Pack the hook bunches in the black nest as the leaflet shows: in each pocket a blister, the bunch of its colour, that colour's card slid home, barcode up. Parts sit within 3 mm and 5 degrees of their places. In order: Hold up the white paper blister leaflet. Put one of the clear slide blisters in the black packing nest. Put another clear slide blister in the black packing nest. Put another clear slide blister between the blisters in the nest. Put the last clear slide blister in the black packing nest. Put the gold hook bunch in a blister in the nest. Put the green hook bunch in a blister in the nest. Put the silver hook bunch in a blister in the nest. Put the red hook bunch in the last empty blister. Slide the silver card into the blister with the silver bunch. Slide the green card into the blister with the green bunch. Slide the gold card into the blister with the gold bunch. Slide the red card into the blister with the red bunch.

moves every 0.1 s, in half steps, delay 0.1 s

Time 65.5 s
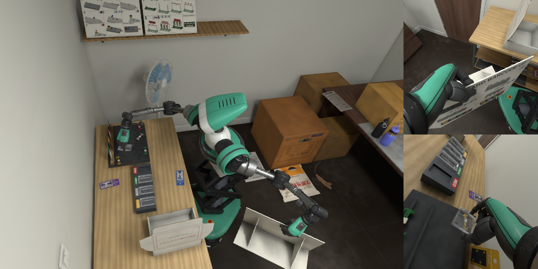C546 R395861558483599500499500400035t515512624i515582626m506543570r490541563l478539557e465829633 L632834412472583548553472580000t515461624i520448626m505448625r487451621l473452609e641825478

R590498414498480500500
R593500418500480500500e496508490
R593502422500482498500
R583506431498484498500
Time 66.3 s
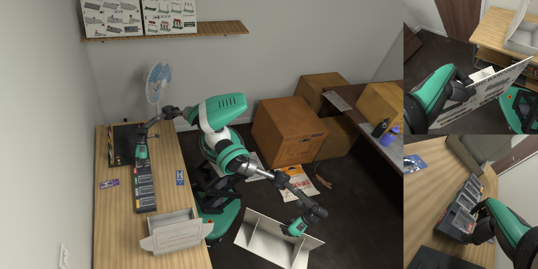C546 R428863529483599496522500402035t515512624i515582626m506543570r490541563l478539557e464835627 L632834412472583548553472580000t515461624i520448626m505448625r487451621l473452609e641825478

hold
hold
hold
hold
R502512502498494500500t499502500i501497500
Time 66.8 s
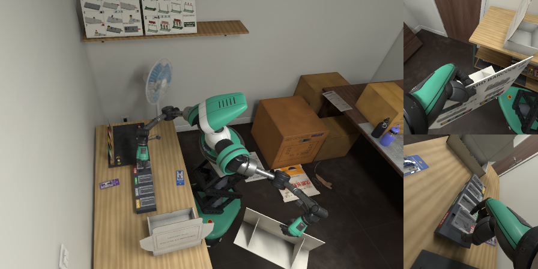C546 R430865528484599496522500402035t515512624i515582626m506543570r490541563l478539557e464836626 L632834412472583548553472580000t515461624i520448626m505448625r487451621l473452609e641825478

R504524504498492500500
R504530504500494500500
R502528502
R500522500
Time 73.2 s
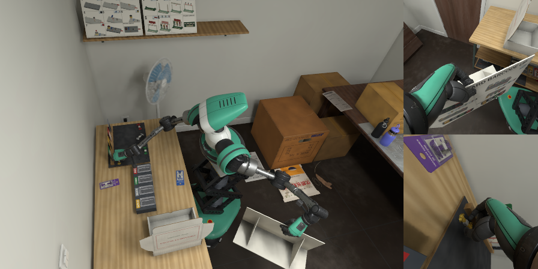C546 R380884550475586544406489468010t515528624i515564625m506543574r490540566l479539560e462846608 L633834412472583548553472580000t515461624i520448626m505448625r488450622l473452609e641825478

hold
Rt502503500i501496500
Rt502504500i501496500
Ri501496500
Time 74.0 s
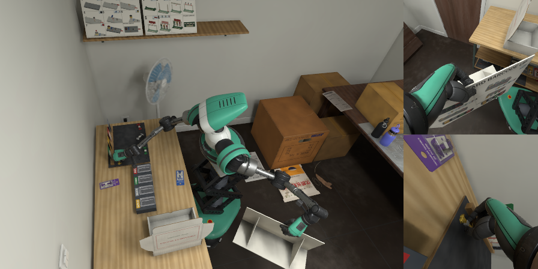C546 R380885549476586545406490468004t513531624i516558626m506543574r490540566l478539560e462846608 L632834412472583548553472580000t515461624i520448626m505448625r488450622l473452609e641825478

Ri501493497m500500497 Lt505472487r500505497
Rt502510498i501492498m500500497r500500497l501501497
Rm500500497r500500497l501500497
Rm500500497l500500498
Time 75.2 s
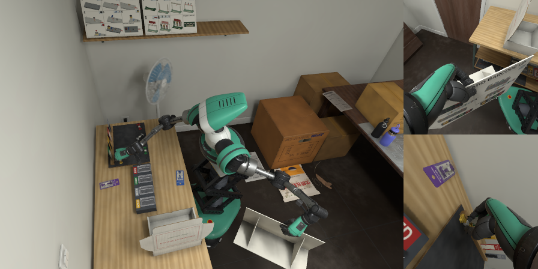C546 R388871540469586541413491452004t514532624i516557625m506544565r490541558l478541552e460843609 L632834412472583548553472580000t515461624i520448626m505448625r487451621l473452609e641825478

R572446405502450496500t501506498i501494498e489490478
R574452405502448496500t501507498i501493498m500500499r500501500
R576460403502446496500t500508498i501492498r500501499l501500499
R576470401504446496500t500509498i501491498m500501498r500501498l500501498
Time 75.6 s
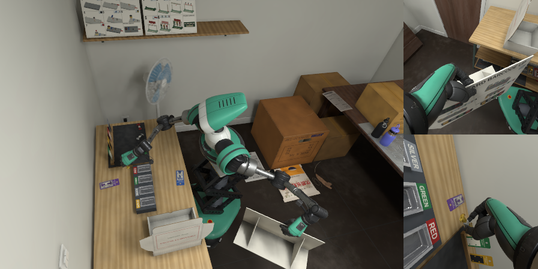C546 R403860519457586529436493424003t514532624i516557625m506544567r490542559l478541554e458841604 L632833412472583548553472580000t515461624i520448626m505448625r487451621l473452609e641825478

R576478399502446496500i501491497m500501498r500501498
R576488397502448496500m500501498r500501498
R576500397502448498500
R576508399502450498500e498498444
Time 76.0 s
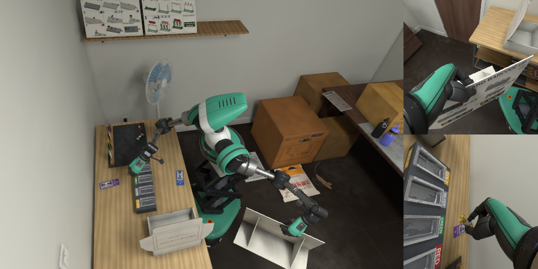C546 R420855497450586513471497404003t513532624i516557625m506545564r490543557l478542552e456841593 L632834412472583548553472580000t515461624i520448626m505448625r487451621l473452609e641825478

R576516401502452496500e502498442
R570522407500458496500e506500442
R561526418500464496500e510504446
R547528438500474498500
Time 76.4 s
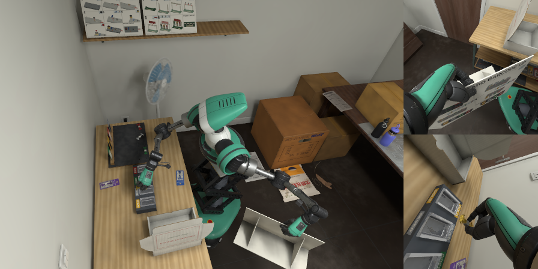C546 R437858475450587497506500400003t513532624i516556625m506545564r490543557l478542552e457840580 L632833412472583548553472580000t515461624i520448626m505448625r487451621l473452609e641825478

R530530459500484500500 Lt503472487m500503498r501504498
R515526479
R504512492498498498500t502508498i501494498m500500499
R500502500t502505499i501496499m500499501r500499500
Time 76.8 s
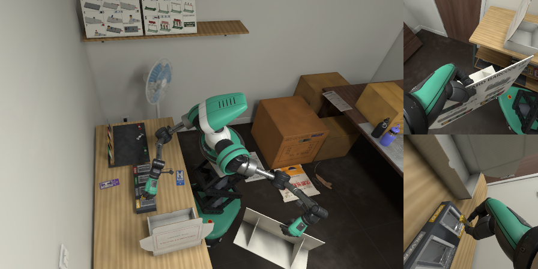C546 R444863465451587491519501402003t513532624i516556625m506545564r490543557l478542552e459842573 L632834412472583548553472580000t515461624i520448625m505448625r488451621l473452609e641825478

Ri500497499m500499502r500499502l501499501
Rt501505499m500499503l501499502
Rm500499503r500499503
hold
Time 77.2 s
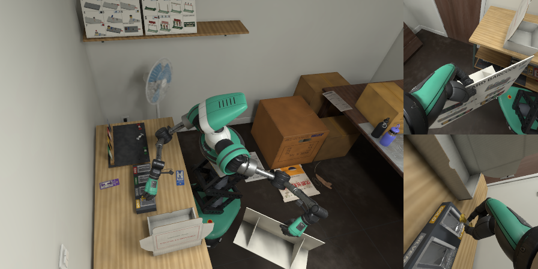C546 R445864464452587490520500402003t514532624i516558626m506544565r490542558l479541553e459842573 L632834412472583548553472580000t515461624i520448625m505448625r488451621l473452609e641825478

hold
R502514500500498500500
R504528500
R504534502
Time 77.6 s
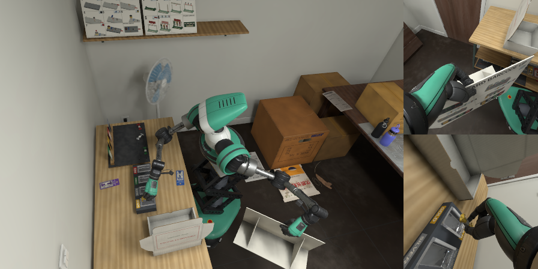C546 R445866464452587490521500402003t514532624i516558626m506543567r490542560l479540554e460843574 L632834412472583548553472580000t515461624i520448625m505448625r488451621l473452609e641825478

R502530502
R500524500
R500520500t500504499i501495499m500500501l500500501
R500514500
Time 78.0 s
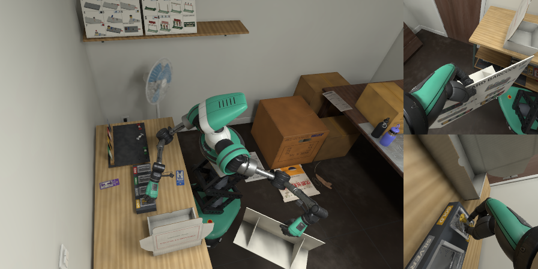C546 R445872464452587490520500402003t514532624i516558626m506543567r490542560l479540554e461845575 L632834412472583548553472580000t515461624i520448625m505448625r488451621l473452609e641825478

R500508502t500503499i501496499
Rt500501500i500499500
Rt501500500i499501500m500500499l500500499
Rt500499500i499502500
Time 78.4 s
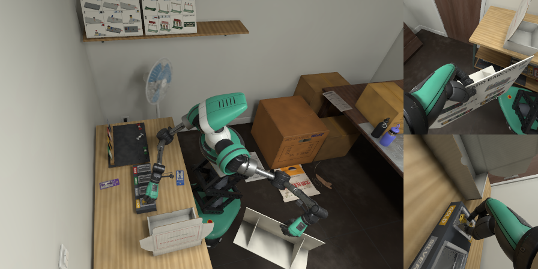C546 R445874464452587490521500402004t514532625i516558626m506543568r490542560l478540554e461846575 L632834412472583548553472580000t515461624i520448625m505448625r488451621l473452609e641825478

Rt501498500i500502500
Rt500497500i500503500
Rt500498500
Rt500501500i499503500m500500502r500500502l500500502
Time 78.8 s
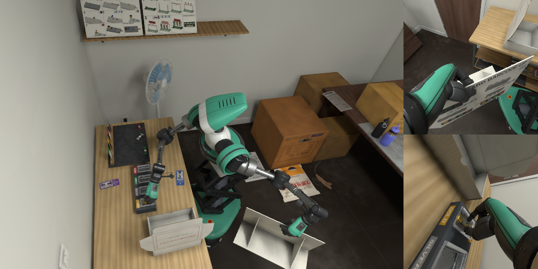C546 R445874464452587490521500402007t514530625i516560626m507544567r490542560l478540554e461846575 L632834412472583548553472580000t515461624i520448625m505448625r488451621l473452609e641825478

Ri499503500
Ri499504500m500500502
Rr500499501l501499501
Ri499504500
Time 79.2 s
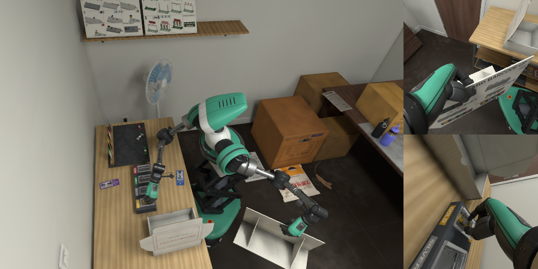C546 R445874464452587490520500402006t514531625i515561625m507544570r490541562l479540556e461846575 L632834412472583548553472580000t515461624i520448625m505448625r488451621l473452609e641825478

Rt500499500
hold
Ri499504501
Rt501502500i500502501m500500505r500500503l500500503 Lt504472487i499519491m500502499
Rt501506498i500497499m500500503r500500502
Rt501510497i501493498m500500499r500500498l500501499
hold
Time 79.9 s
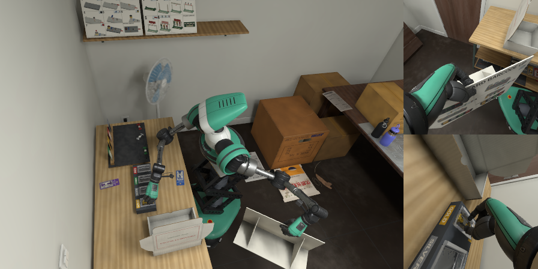C546 R445874464452587490521500402004t515533624i516561625m507543573r490540565l479539558e461846575 L632834412472583548553472580000t515461624i520448626m505448625r488451621l473452609e641825478

R498488502500502500500t501505499m500500497
R498466508500504500500t500492502i499506502m499500500l501500500
R498468508t500494502i499505502m499500504r500500504l500499504
R500488504500502500500t499493502i499505502m500499504r500499503l500498503
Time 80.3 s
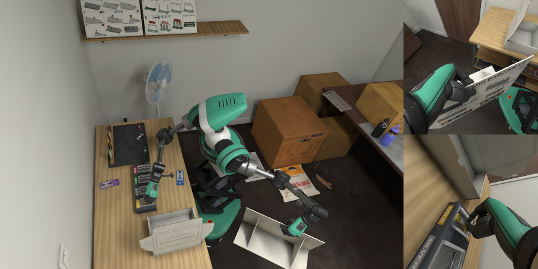C546 R445871465452587490519499402000t516539622i516556624m507543570r491540561l479540556e461845575 L632834412472583548553472580000t515461624i520448626m505448625r488451621l473452609e641825478

Rt500498501i500501501m500500502r500500502l500499502
Rm500501501r499500502l500500501
R500498502m500501501
R495490532500510498500r500500501
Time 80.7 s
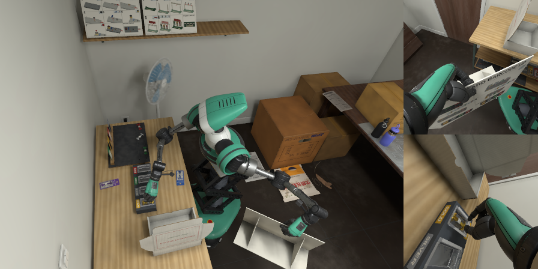C546 R445869465452587491518499402004t515533624i516561626m506543573r491540565l479539559e461845575 L632834412472583548553472580000t515461624i520448626m505448625r488451621l473452609e641825478

R485478575498526496500t500499500
R478480607496540496500t500494500i499506499
R477488621496546496500t500492500i499508499
R475496627498550494500i499507500
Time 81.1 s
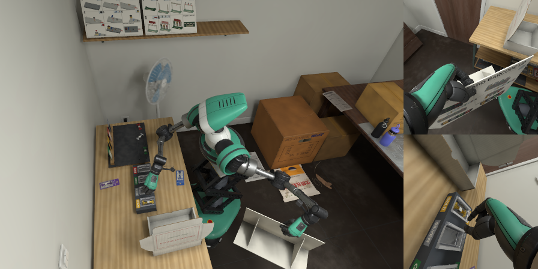C546 R442866479453588497501498400006t515532624i516561626m506544574r490540566l479539560e460846585 L632834412472583548553472580000t515461624i520448626m505448625r488451621l473452609e641825478

R475500627498554494500
R475502627498558494500
R475502627498558494500
R473500627498558492500e517486579
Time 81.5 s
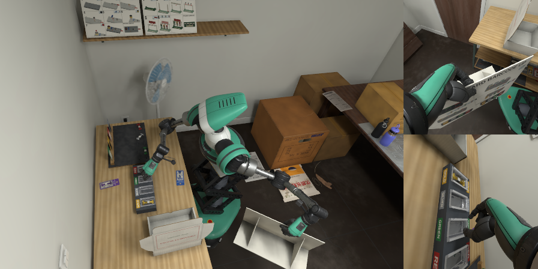C546 R437866507459590512463495407015t515525624i515568626m506544574r490540566l479539560e462848605 L632834412472583548553472580000t515461624i520448626m505448625r488451621l473452609e641825478

R473500629498558492500e517480579
R473500629498558494500e523476577
R473502629498556494500e527472577
R473502629498554494500e529460579
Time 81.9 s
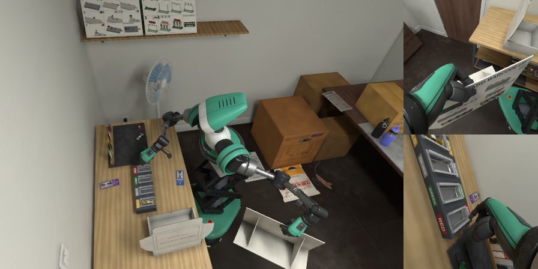C546 R432866531470593523432496427016t515525624i515568626m506544574r490540566l479539560e467845622 L632834412472583548553472580000t515461624i520448626m505448625r488451621l473452609e641825478

R475504629498552494500
R475506617500544496500
R478512601500536496500
R485518575500526496500
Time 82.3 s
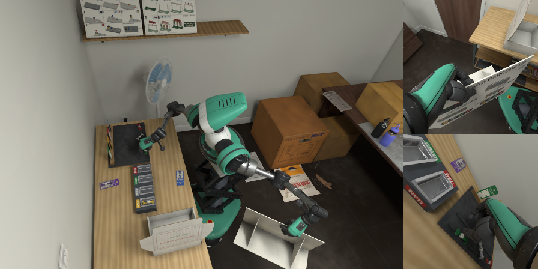C546 R426867562486594530408498462016t515525624i515568626m506544574r490540566l479539560e474834640 L632833412472583548553472580000t515461624i520448626m505448625r488451621l473452609e641825478

R490524550500516498500
R495518528
R498508512
hold
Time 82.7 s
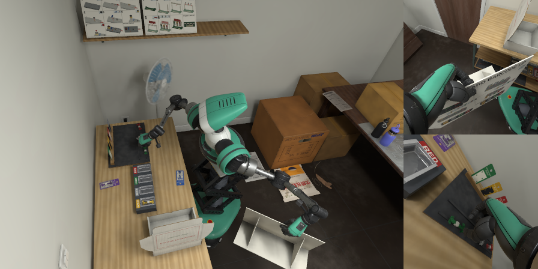C546 R424871574491595531403500474016t515525624i515568626m506544574r490540566l479539560e478826647 L632834412472583548553472580000t515461624i520448626m505448625r488451621l473452609e641825478

hold
hold
R500516500
R500530502502500500500
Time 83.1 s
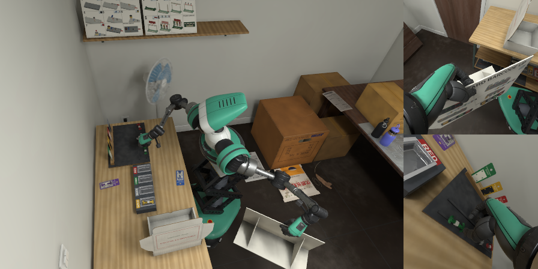C546 R424872574491595531403500474016t515525624i515568626m506544574r490540566l479539560e478826647 L632834412472583548553472580000t515461624i520448626m505448625r488451621l473452609e641825478

R500536502
R500534500
R500530500
R500524500
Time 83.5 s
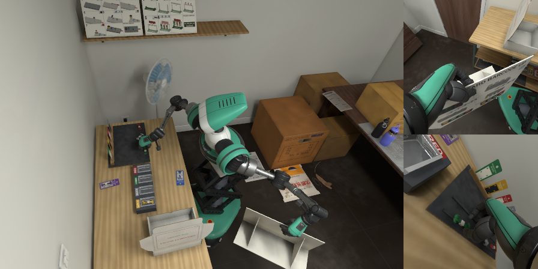C546 R424878574492594532403500474016t515525624i515568626m506544574r490540566l479539560e478829647 L632834412472583548553472580000t515461624i520448626m505448625r488451621l473452609e641825478

R500518500
R500512500
hold
hold
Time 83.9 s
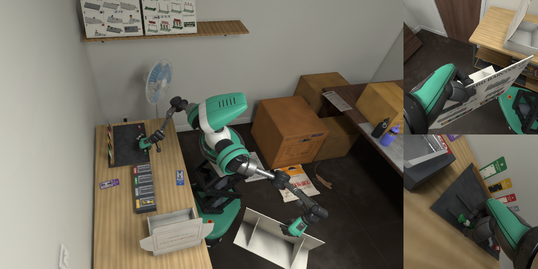C546 R424883574491594532403500474016t515525624i515568626m506544574r490540566l479539560e479830646 L632834412472583548553472580000t515461624i520448626m505448625r488451621l473452609e641825478

Rt500503500i500496500
Rt500505500i500494500
Rt500505500
Rt500504500i501494500
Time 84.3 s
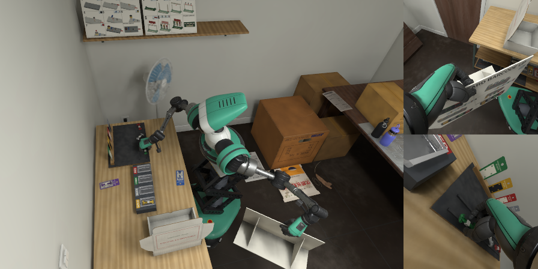C546 R424883574491594532403500474012t515528624i515565626m506544574r490540566l479539560e479830646 L632834412472583548553472580000t515461624i520448626m505448625r488451621l473452609e641825478

Rt500504500i501494500
Rt500504500i501494500
Rt500504500i501494500
Rt500502500i500496499
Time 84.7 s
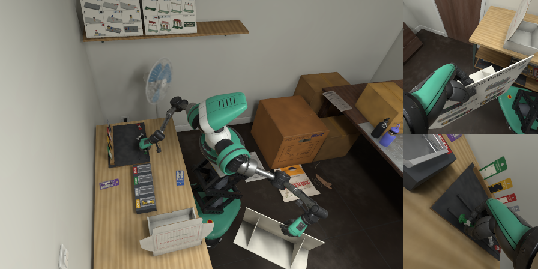C546 R424883574491594532403500474004t515532624i516559626m506544574r490540566l479539560e479830646 L632834412472583548553472580000t515461624i520448626m505448625r488451621l473452609e641825478

Rt500506498i501492497m500500498r500500498l500500498
Rt500509497i501491496m500500497r500500497l501500497
Rt501509497m500500497
Rt501511497i501491497m500500497r500500497l501501497
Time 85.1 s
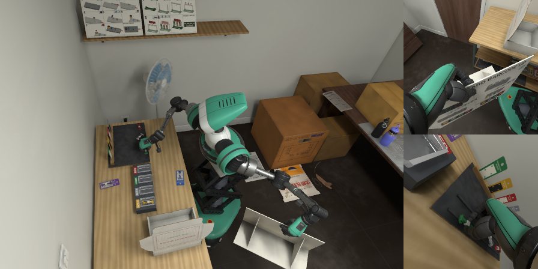C546 R424883574491594532403500474003t515532624i516557626m506544572r490540564l479539558e479830646 L632834412472583548553472580000t515461624i520448626m505448625r488451621l473452609e641825478

Rm500500497r500500497
Rm500500497l500500498
Rt501509498i502490497m500500497r500500497l500500498
R498496500
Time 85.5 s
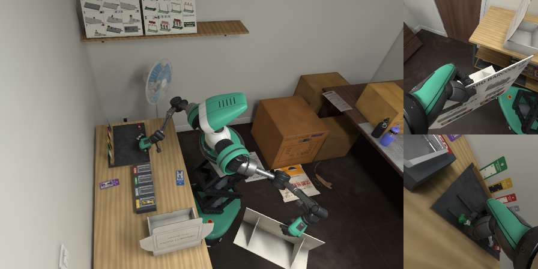C546 R424883574491594532403500474002t515533624i516557626m506544569r490540561l479540555e479830646 L632834412472583548553472580000t515461624i520448626m505448625r488451621l473452609e641825478

R498478498500496500500m500500497r500501497l500501498 Lt503472487i499520490m500501500r501503498
R496458490500490500500
R487448465500476500500t501510497m500500497l500501498
R477450437500462500500m500500497r499501499
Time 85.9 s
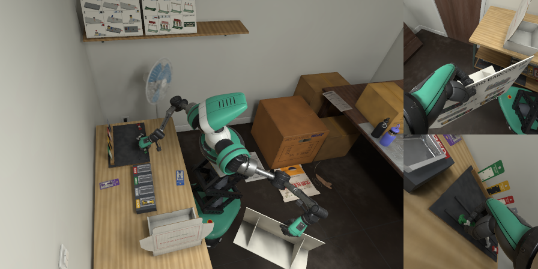C546 R423879573490594532404500471003t515533625i517557626m506544566r491541558l479540553e478829647 L632833412472583548553472580000t515460624i520448626m504448625r488450621l473452609e641825478

R469454417500450500500
R466460407500444500500
R468464405500440500500m500501500r500501499l500501499
R472468405498438500500
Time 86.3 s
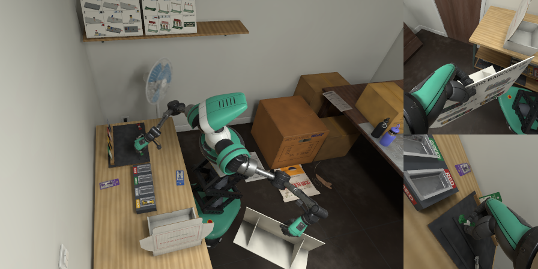C546 R417868556480594527420500440002t515533624i517557626m507544563r490541557l478541551e472835638 L632834412472583548553472580000t515460624i520448626m504448625r488450621l473451609e641825478

R482470405498438500500
R492472406498440500500
R512478406498440500500 Lm500502499r500503499l500501499
R532484407498440500500
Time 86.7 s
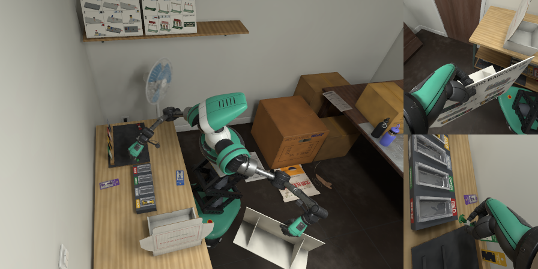C546 R413862537471594517450501413003t515533624i517557626m507545563r490542556l478542551e465839625 L632833412472583548553472580000t515460624i520448626m504448625r488450621l473451609e641825478

R556490416498440500500
R573498425498442500500
R575506437498450500500
R564514449498460500500t502510497i501490497r500501500
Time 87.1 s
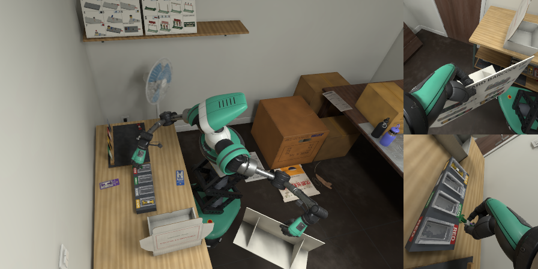C546 R424859516466594501498500400003t515533624i517557626m507545563r490542556l478542551e461841615 L632834412472583548553472580000t515460624i520448626m504448625r487450621l473452609e641825478

R545522466498474498500
R529526479500486498500
R512518493
hold
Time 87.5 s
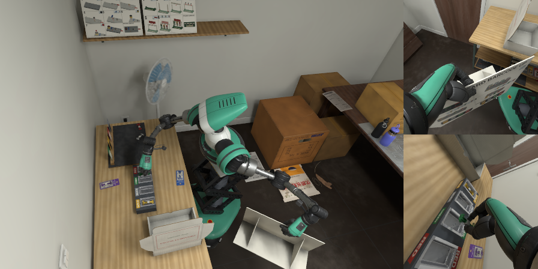C546 R435863507467594493520500402003t516533624i516558626m507545563r490543556l478542551e461844611 L632834412472583548553472580000t515460624i520448626m504448625r487450621l473452609e641825478

hold
R500498500
hold
hold
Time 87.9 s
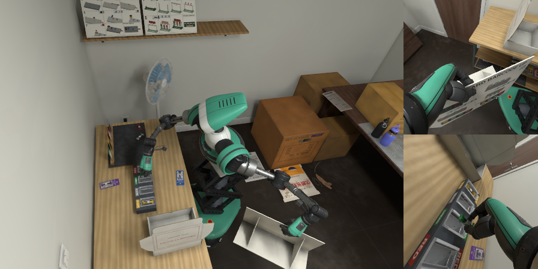C546 R435864507467594493520500402003t516533624i516558626m507545563r490543556l478542551e461844611 L632834412472583548553472580000t515460624i520448626m504448625r487450621l473452609e641825478

hold
R498512500
R498526498
R500532498
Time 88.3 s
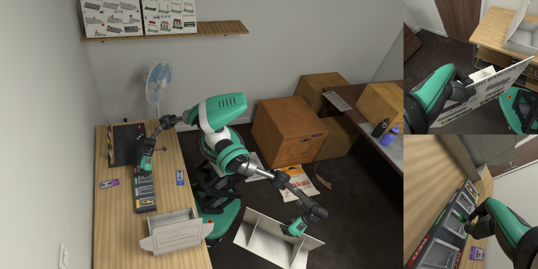C546 R435864507467594493520500402003t516533624i516558626m507545563r490543556l478542551e461845611 L632834412472583548553472580000t515460624i520448626m504448625r487450621l473452609e641825478

R502532500
R500526502
R500520502
R500514500
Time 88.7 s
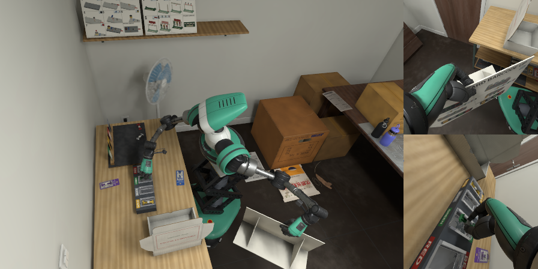C546 R435872506467594493520500402003t516533624i516558626m507545563r490543556l478542551e463847611 L632834412472583548553472580000t515460624i520448626m504448625r487450621l473452609e641825478

R500508500t501507498i501492497
Rt500502499i500497499
Rt500499500i500501500
Rt500499500i500502500
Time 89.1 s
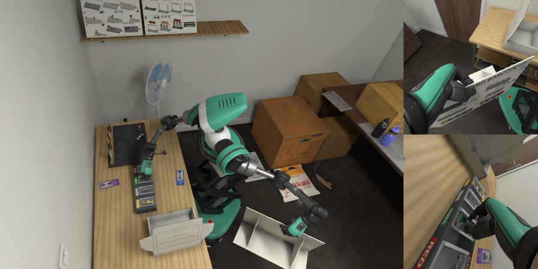C546 R435874506467594493520500402004t516533624i516558626m507545563r490543556l478542551e464847612 L632834412472583548553472580000t515460624i520448626m504448625r487450621l473452609e641825478

Rt500499500i500502500
Rt500498500i500502500
Rt500497500i499503500
Rt500498500i499504500m500499502r500499501l500499501
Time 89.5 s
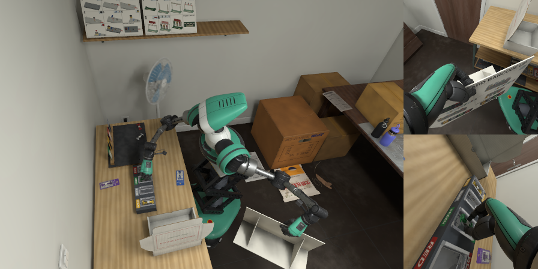C546 R435874506467594493520500402006t515531624i516560626m507545563r490543556l478542551e464847612 L632834412472583548553472580000t515460624i520448626m504448625r487450621l473452609e641825478

Rt500501500m500498503r500498503l500498504
Ri500503500m500498503
Ri500503500m500500502l500500502
R500500500i500503500m500500502r500500502l501500501
